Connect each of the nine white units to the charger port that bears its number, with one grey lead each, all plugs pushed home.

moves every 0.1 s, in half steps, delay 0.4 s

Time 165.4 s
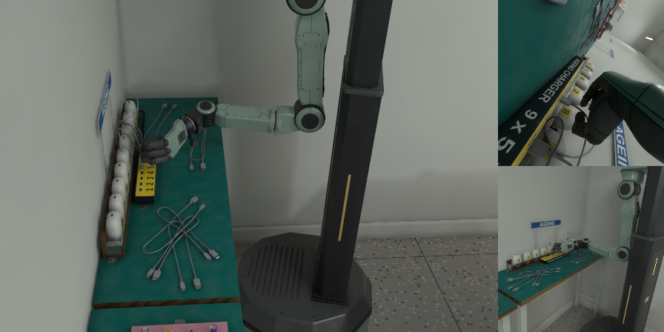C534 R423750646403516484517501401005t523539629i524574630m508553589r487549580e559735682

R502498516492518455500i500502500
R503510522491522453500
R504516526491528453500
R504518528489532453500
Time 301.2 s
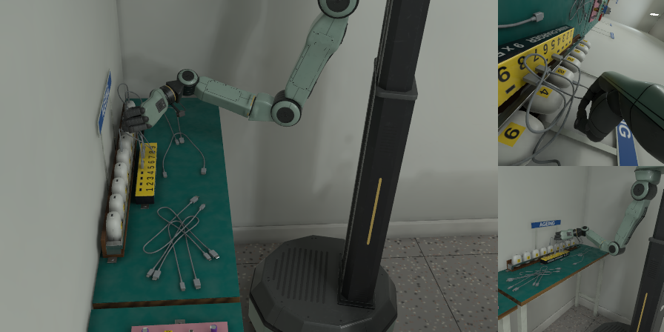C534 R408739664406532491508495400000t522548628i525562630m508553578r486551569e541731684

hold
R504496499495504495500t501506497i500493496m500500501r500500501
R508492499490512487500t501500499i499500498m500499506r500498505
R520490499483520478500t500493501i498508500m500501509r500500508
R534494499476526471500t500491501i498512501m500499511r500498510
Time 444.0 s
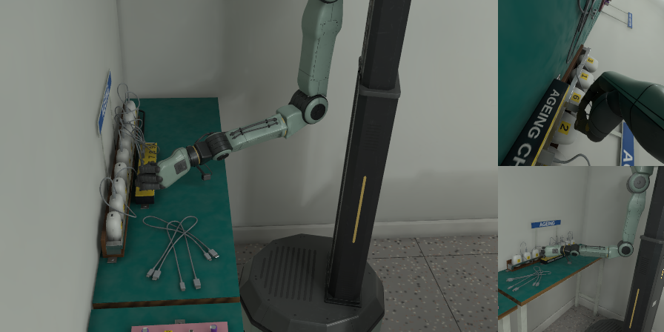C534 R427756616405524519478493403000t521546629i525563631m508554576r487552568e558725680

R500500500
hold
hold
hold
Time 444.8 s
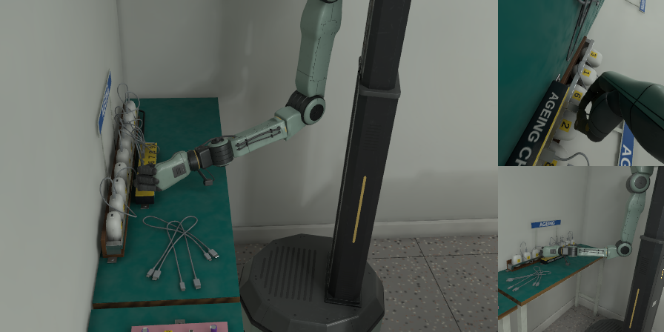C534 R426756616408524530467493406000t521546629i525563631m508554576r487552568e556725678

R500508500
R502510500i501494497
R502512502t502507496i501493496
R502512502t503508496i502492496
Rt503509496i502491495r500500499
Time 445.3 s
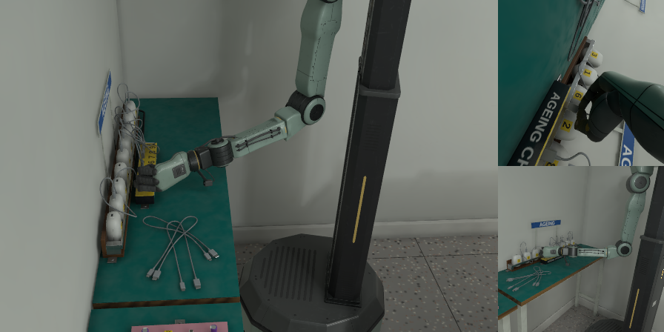C534 R426757616408524530468493406000t521547629i525563631m508554576r487552568e556725678

Rt503509495m500500499
Rt503510495i501490494
hold
R504510501
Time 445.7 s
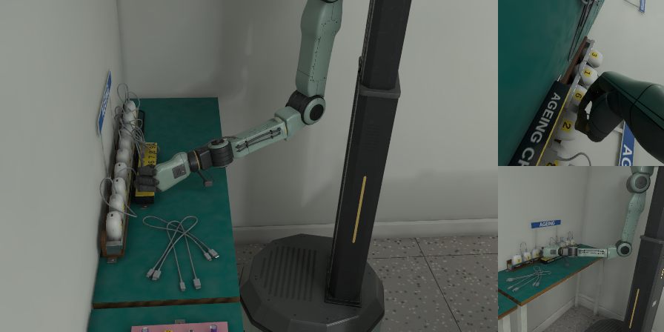C534 R426757616408524530468493406000t520547629i526564632m508554576r487552568e556725678

R506510501
R506510501
R508510503
R510510503
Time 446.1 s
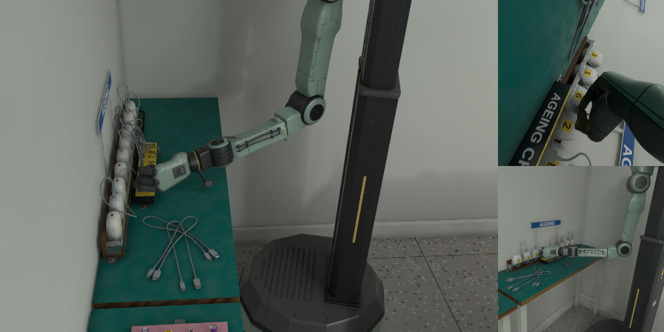C534 R427757616408524530468493406000t520547629i525564632m508554576r487552567e556725678

R510510503
hold
R506510501
hold
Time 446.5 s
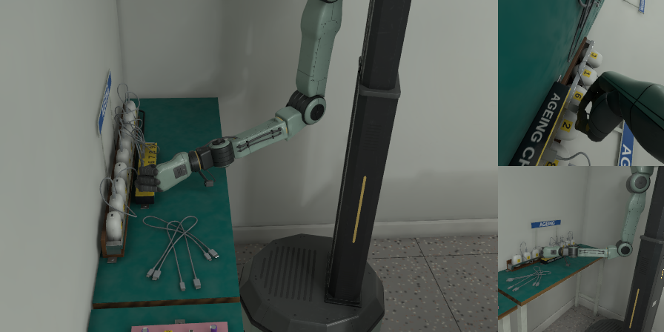C534 R428757616408524530467493406000t520547629i525564632m508554575r487552567e557725679

hold
R504506501
R502502500
R500498500
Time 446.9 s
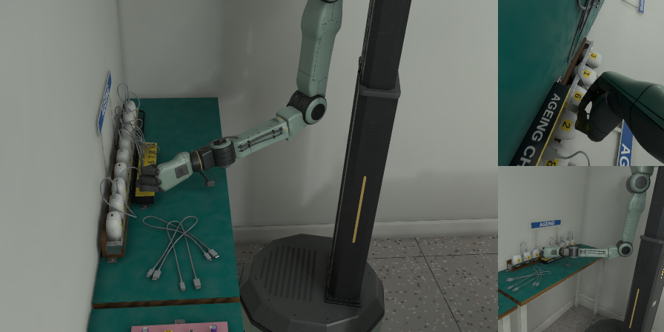C534 R428757616408524530467493406000t520547629i525564632m508554575r487552567e557725679

R496496501
R492496499t503509495i502491495
R488498498t502506496i501494496
R490500499t502505497i501494497
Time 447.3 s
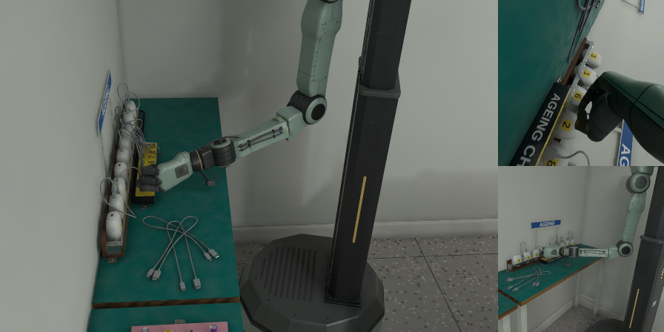C534 R428757616408524530467493406000t521547630i525563632m508554575r487552567e557725679

R492500501m500500501
R496502501r500500501
R500504500i501495497
R502506500
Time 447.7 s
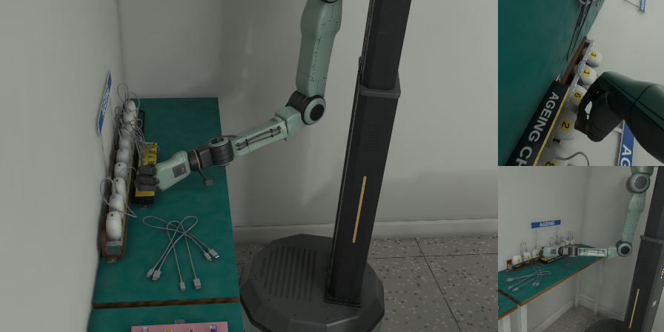C534 R426756616408524530468493406000t521547629i525563631m508554575r487552567e556725678

R502508500
R502508500t502506497i501494497
R502510502t502507496i501493496
R504510501t503508496r500500499
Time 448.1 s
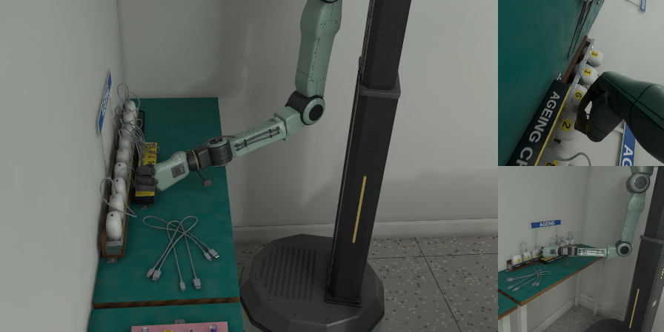C534 R426757616408524530468493406000t521546629i525563631m508554576r487552568e556725678

R508510503t503509496i502492495
R512512502t503510495i502491494
R512512502i502490494m500500499
Rt503510494
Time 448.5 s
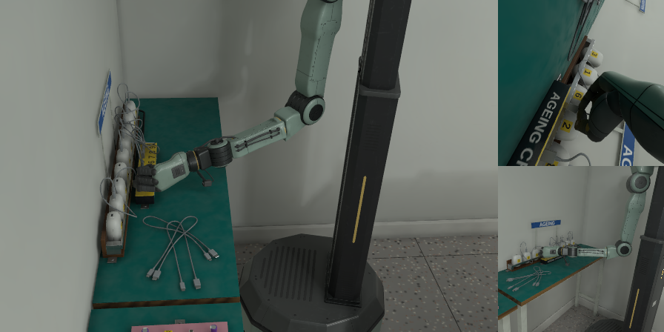C534 R426757616408524530468493406000t520547629i525563632m508554576r487552568e556725678

hold
hold
R499510504501502492500
R497508505502500488500
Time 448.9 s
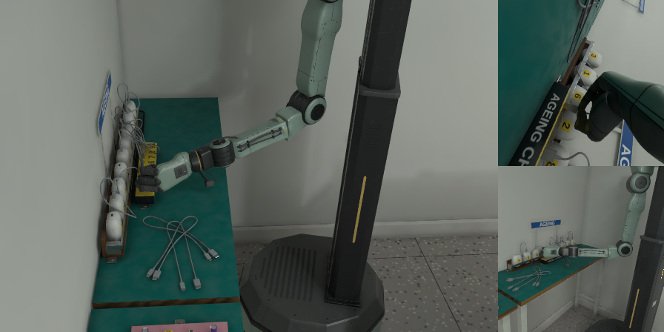C534 R428757616408524530468493406000t521547630i525564632m508554576r487552567e557725679

R494506503502500486500
R494504503502500484500
R494504503502500484500
R496504501502500486500
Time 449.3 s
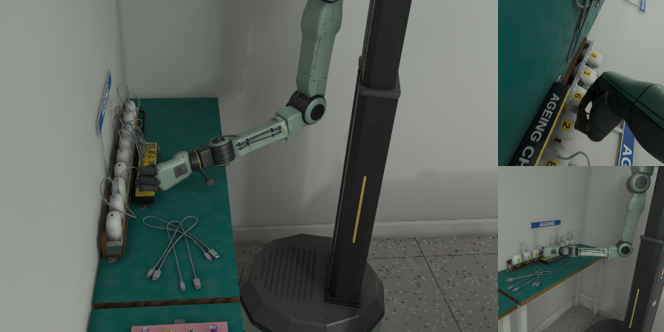C534 R427757616409527530467495406000t521547629i525564632m508554575r487552567e556725678

R498504500502500488500
R498502500501500490500
hold
hold
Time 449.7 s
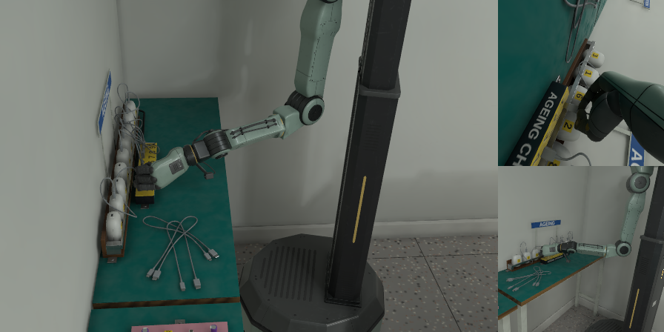C534 R426757616413538531467500406000t521547629i525563632m508554575r487552567e554725677

hold
R500500500
R500498500
R502498500500506500500
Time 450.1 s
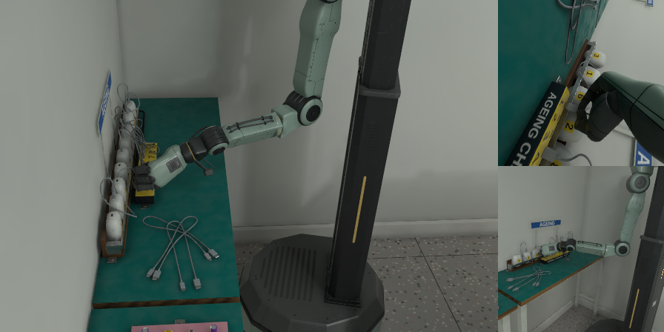C534 R426757616414541531467501406000t521547629i525564632m508554575r487552567e554725677

R502498500500510500500t502507496i502492496
R502498498500508500500t502505497i501494497
R502502498
R500504500m500500501r500500501
R500506502i501494496
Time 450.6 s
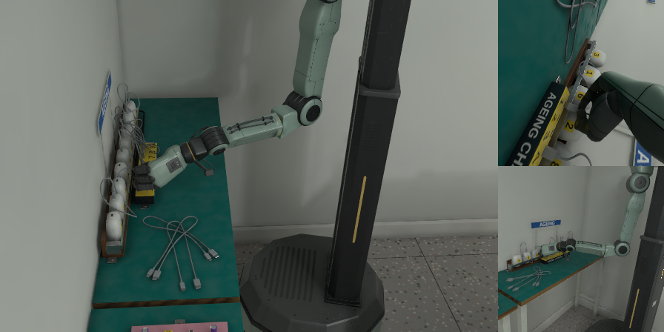C534 R426757616415541534463502407000t521547629i525564632m508554575r487552567e553725676

R502508502t501507497i501493496
Rt502508496i502492495
R502508502r500500499
R502510502t502509495i502490494
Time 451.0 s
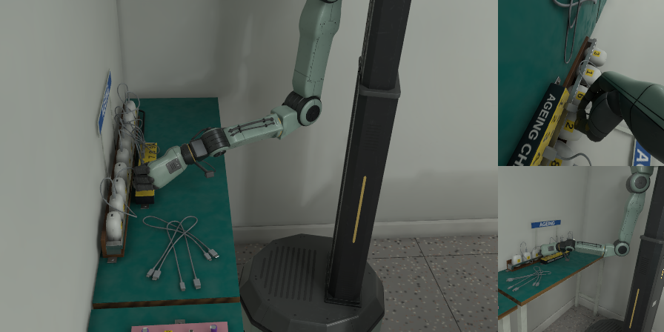C534 R426757616416541535462501408000t522547629i525564632m508554576r487552568e553725676

Rt502510494m500500499
hold
Rt502510495
hold
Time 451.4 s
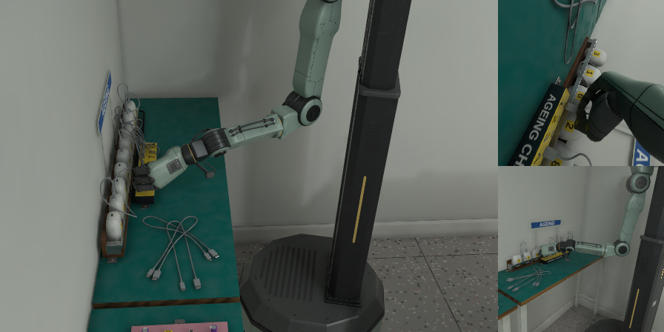C534 R427757616416541535462501408000t521547629i525564632m508554576r487552567e553725676

Rt503512494i503488492m500500501
R504514501t503518490i504483488r500500501
R506522503t503519489i504481487
R506526503t504519489
R505532505r500500499
R503532506
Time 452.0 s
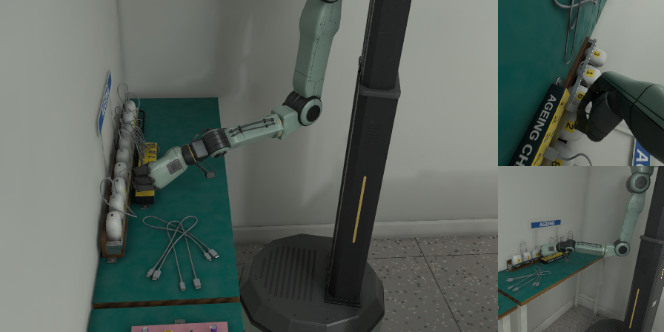C534 R427758616416541535462501408000t521547629i525564632m508554576r487552567e553725676

R501528504
hold
hold
hold
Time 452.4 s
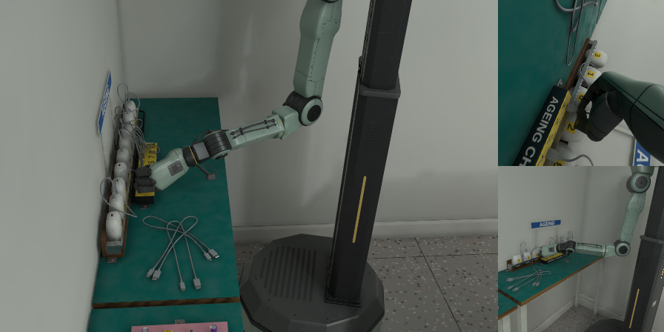C534 R427759616415540535462500408000t521548629i525564632m508554576r487552568e553725676

R503520504
R503510504
R501504504t503513492i503487490m500500502r500499503
R501500504t501506496i501494495m500498508r500498506
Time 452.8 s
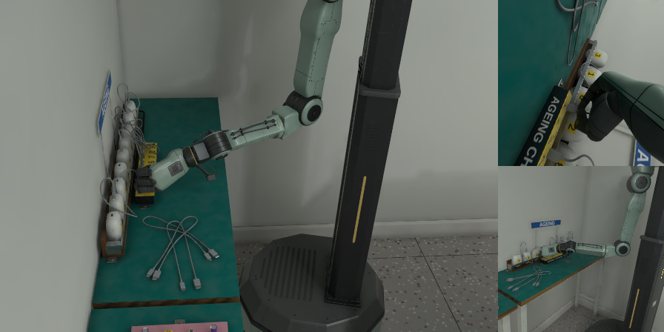C534 R427759616415540535462500408000t521548629i525564632m508554576r487551567e553725676

R501498504t501497499i500504498m500499508r500496509
R500496502t501493499i499508498r500497508
Rt501490500i499511499m500500503r500500507
Rt500494500i499507500m500500503
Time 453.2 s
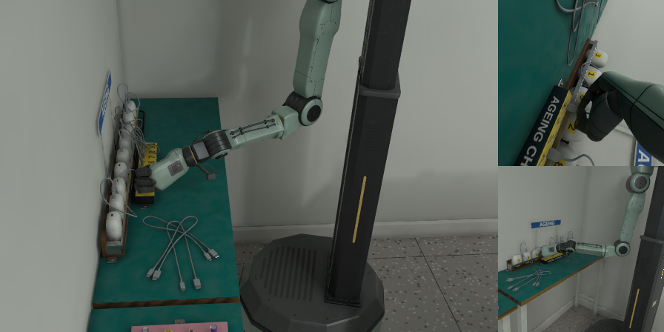C534 R428759616416541535462501408000t522548629i525565632m508552581r487550572e554725676

Ri500502501
Rm500500503
Ri500499500
Rm500500502
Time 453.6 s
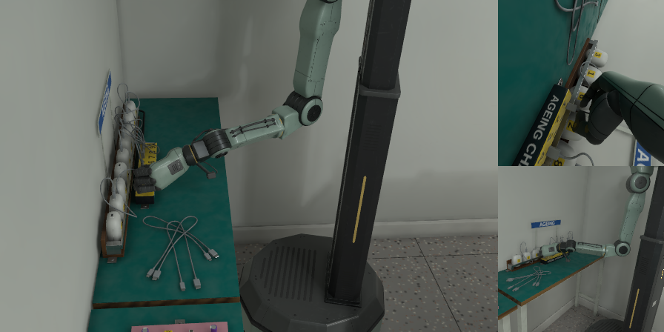C534 R428758616416541535462502408005t523539628i524575630m508552586r487548580e554725676

R502498500
R511494494
R523486491
R538478483498500498500
R553476477495502491500
